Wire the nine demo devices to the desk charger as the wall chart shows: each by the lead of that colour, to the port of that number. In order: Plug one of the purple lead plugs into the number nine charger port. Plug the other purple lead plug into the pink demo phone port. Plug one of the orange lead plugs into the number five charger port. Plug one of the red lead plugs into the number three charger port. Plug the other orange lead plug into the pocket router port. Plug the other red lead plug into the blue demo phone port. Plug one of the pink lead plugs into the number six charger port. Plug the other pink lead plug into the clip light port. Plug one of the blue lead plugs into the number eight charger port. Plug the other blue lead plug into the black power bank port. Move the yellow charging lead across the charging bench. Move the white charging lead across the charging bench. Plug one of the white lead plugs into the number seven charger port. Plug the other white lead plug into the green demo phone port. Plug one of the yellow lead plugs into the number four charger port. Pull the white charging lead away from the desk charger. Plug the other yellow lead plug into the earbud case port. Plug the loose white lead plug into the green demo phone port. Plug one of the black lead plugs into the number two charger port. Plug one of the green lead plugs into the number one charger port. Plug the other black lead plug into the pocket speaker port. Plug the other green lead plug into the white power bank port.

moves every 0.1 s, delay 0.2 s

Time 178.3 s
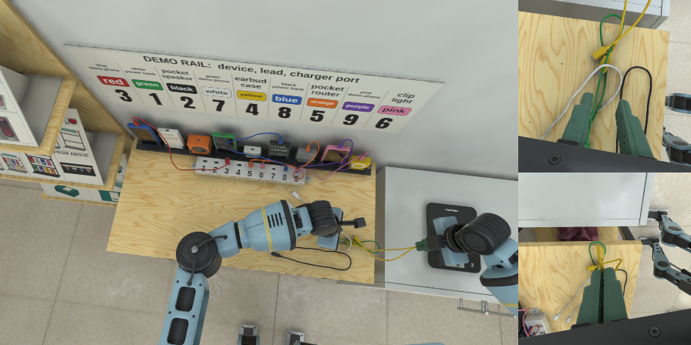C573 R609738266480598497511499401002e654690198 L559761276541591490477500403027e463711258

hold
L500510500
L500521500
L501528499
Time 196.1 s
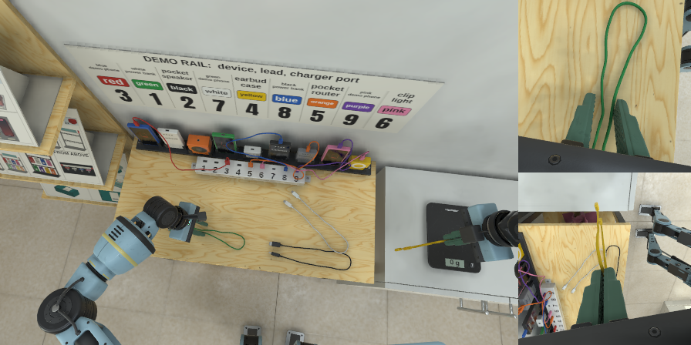C573 R609702266480598497511499401002e650678202 L453776283541591491477501403022e389712226

L465469498
L459474498e487485482
L456477498e489486484
L455478498e490490483
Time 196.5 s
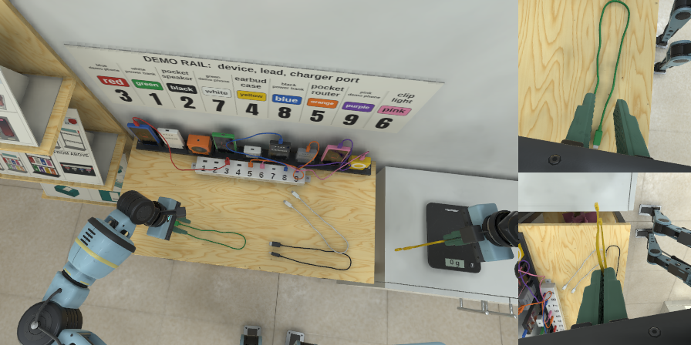C573 R609702266480598497511499401002e650677202 L438759283541591491477500403022e383704219

L456479497e492492486
L462481498499500500500e494492488
L468485498
L475489498
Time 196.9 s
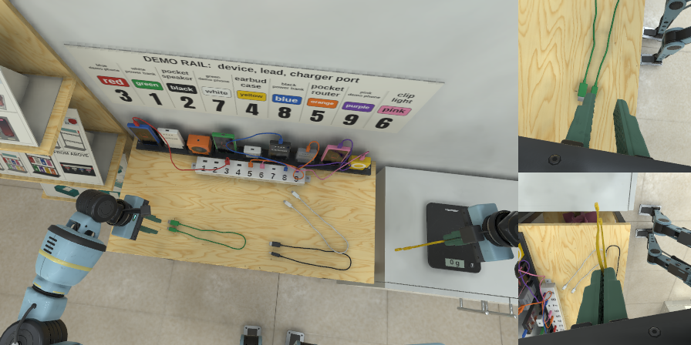C573 R609702266480598497511499401002e650677202 L421751282541591491477501403022e379701214

L482492499
L492496500
L498499500
L500500500
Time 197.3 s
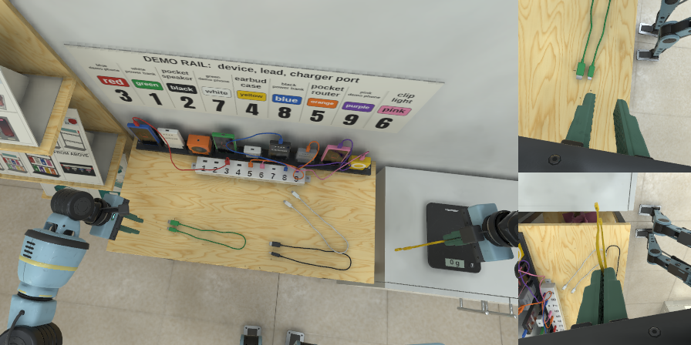C573 R609702266480598497511499401002e650677202 L411746281541591490477500403022e378699211

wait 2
B500502500
B500505500
B500509500
B500512500
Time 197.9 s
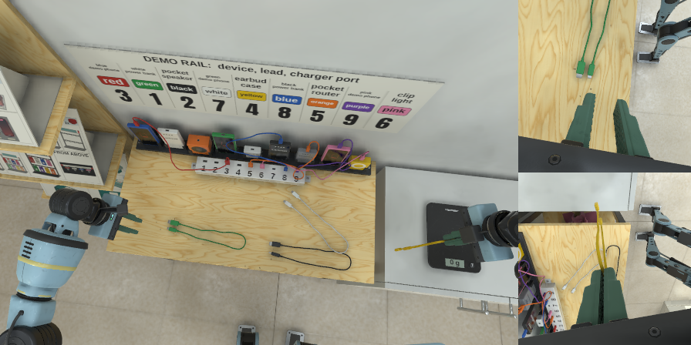C573 R609702266480598497511499401002e649677202 L411746281541591490477500403022e378699211

B500516500
B500519500
B500522500
B501525500
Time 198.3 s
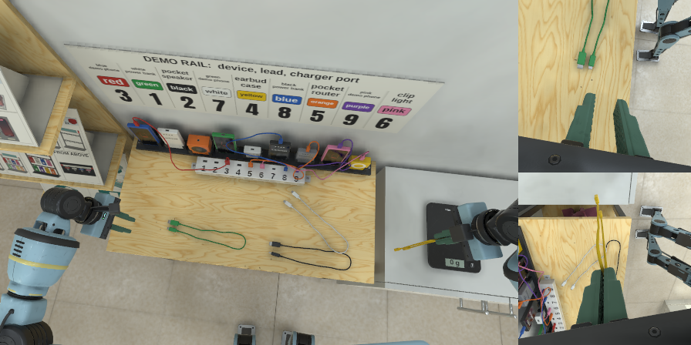C573 R603702267480598497511499401002e644677202 L405746282541591490477500403022e373699212

B501527500
B500530500
B500532500
B500534500
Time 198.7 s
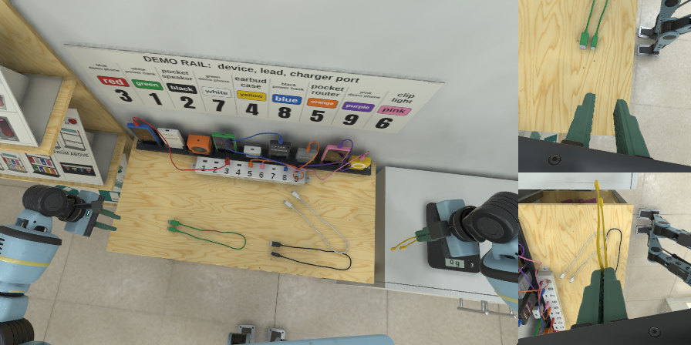C573 R591702268480598497511499401002e633677204 L394746284541591490477500403022e362699213

B501535500
B501536500
B500537499
B500538499
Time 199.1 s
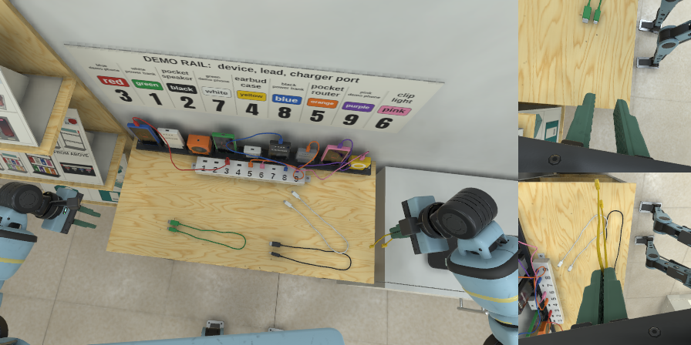C573 R576702270480598497511499401002e619677206 L378746286541591490477500403022e347699215

B500538500
B501538500
B501537500
B500537500
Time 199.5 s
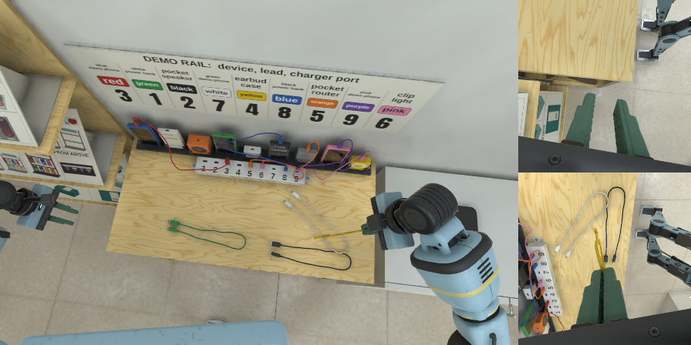C573 R559702272480598497511499401002e602677208 L362746288541591490477500403022e331699218

B500536500
B500534500
B501532500
B501530500
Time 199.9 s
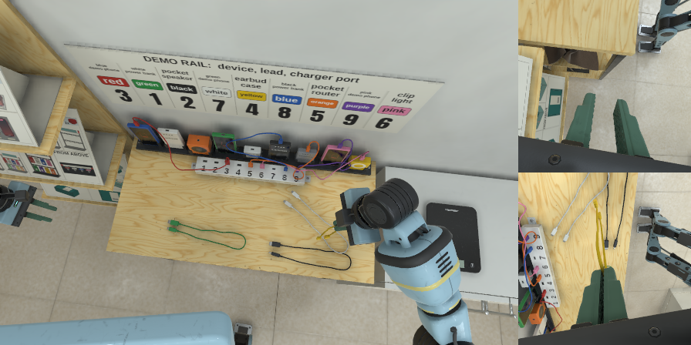C573 R543702275480598497511499401002e586677211 L346746291541591490477500403022e315699220

B500528500
B500525500
B500523500
B500520500
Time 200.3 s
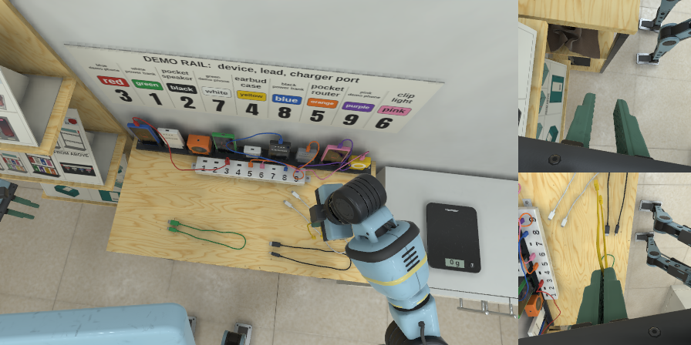C573 R530702277480598497511499401002e573677212 L333746293541591490477500403022e301699222

B500516500
B501513500
B500510500
B500506500
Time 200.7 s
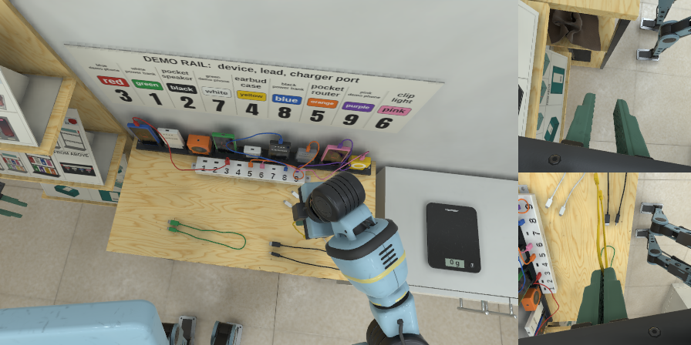C573 R522702278480598497511499401002e564677214 L325746294541591490477500403022e292699223

hold
hold
hold
hold
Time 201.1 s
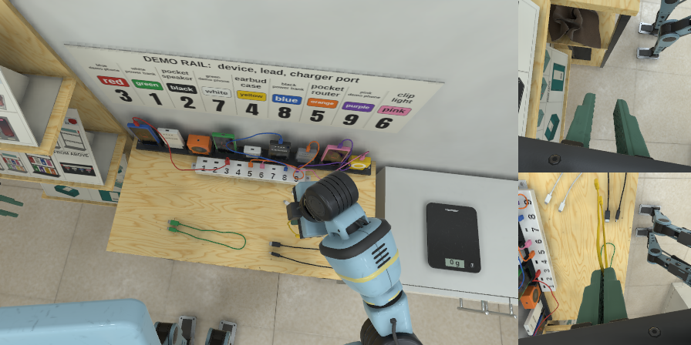C573 R520702278480598497511499401002e561677214 L322746294541591490477500403022e289699224

hold
hold
hold
hold
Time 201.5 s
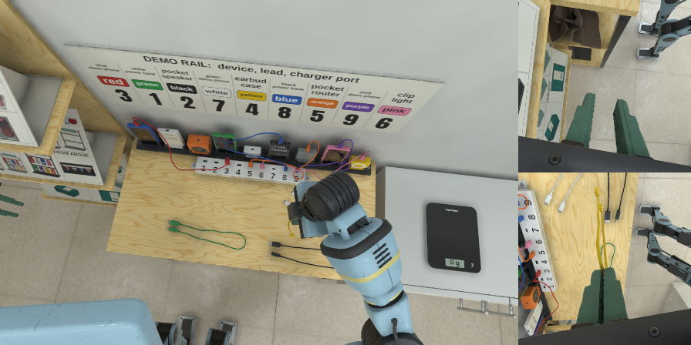C573 R520702278480598497511499401002e561677214 L323746294541591490477500403022e290699224

hold
hold
R494501504500497500500
R488502507500495500500
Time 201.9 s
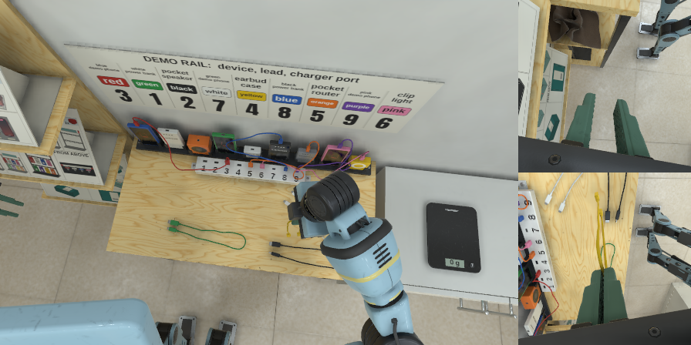C573 R520702278480598497511499401002e561677214 L323746294541591490477500403022e289699224

R487503507500495500500
R487503508500494500500
R477504513500490500500
R465507520500485500500
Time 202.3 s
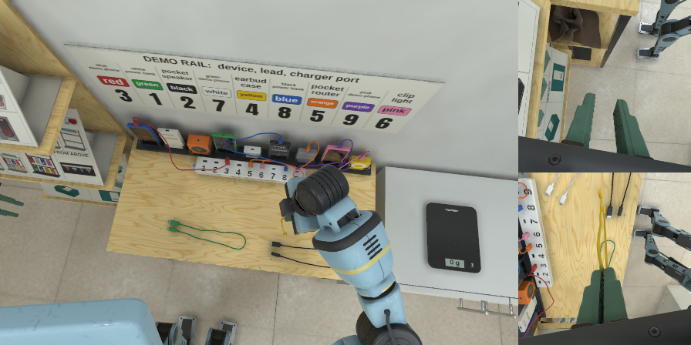C573 R516703281480598495518499402002e559677218 L323746294541591490477500403022e289699224

R459508524500482500500e471498532
R459508524501482500500e468498532
R459507523501482500500e466498529
R459508523501482501500e462500530
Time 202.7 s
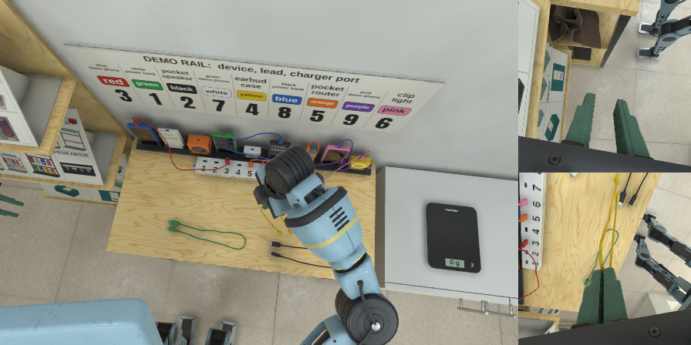C573 R498706291482598490543499410002e546677233 L323746294541591490477500403022e289699224

R460509523500483501500e460501527
R460509523500483500500e457499524
R462513523501482500500
R468518520501483500500
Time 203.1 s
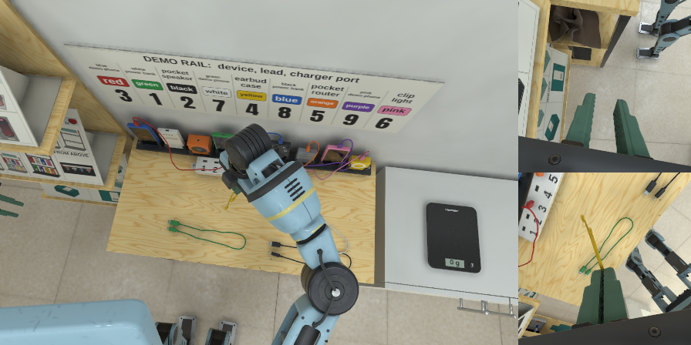C573 R480710301485598485566499425002e527676245 L323746294541591490477500403022e290699224

R491526508501490500500
R516533495501496500500
R533533487
R536529484
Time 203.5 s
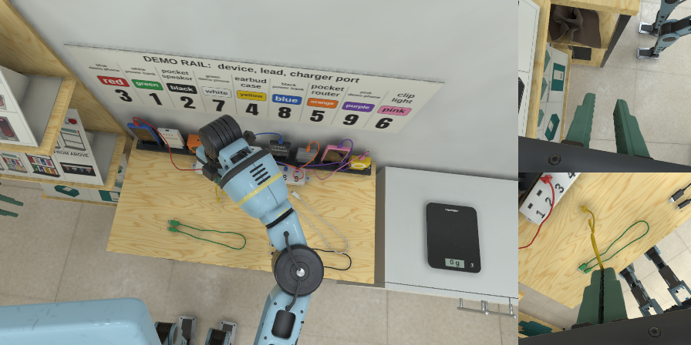C573 R475721305488598484578499437002e522682249 L322746294541591490477500403022e289699224

R535528483e536512482
R534528483
R535529483
R535531484
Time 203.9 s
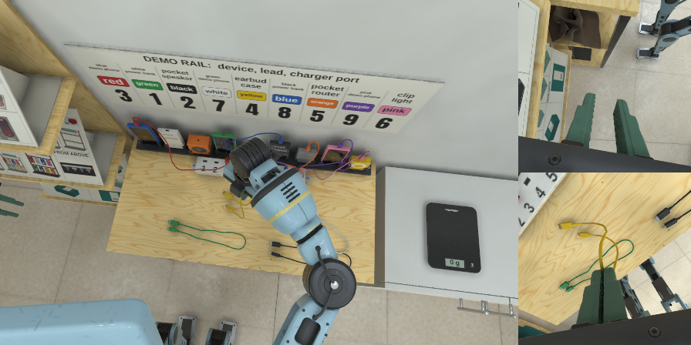C573 R491734298488598484578500438002e538689241 L323746294541591490477500403022e289699224

R533532485
R531534485
R529535486e519512481
R528536486e517511482
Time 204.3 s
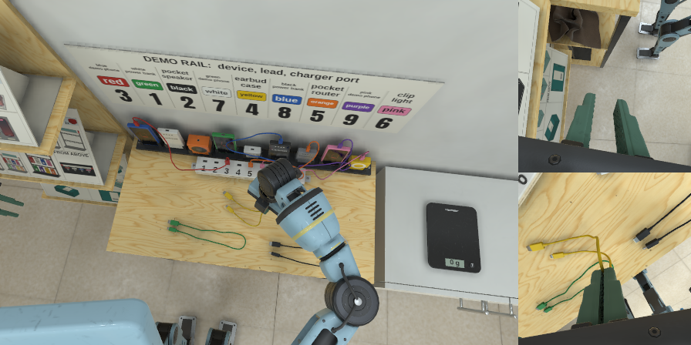C573 R504747292488598484578500437002e547694234 L323746294541591490477500403022e289699224

R527537487e514513484
R527538487
R527537488
R526537488
